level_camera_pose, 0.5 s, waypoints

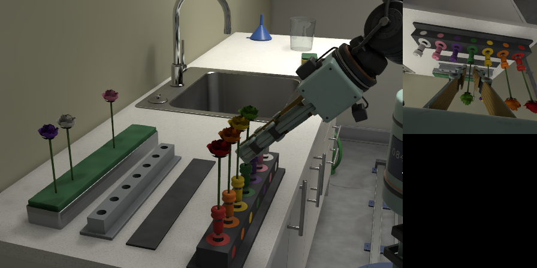R 97 409 937, -67 71 23, -33 0 -94, 22. Base. Camera 562, 0 38 93, 100 0 0
R524602484433571523467500406022 B500500500

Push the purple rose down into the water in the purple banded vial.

R533592481
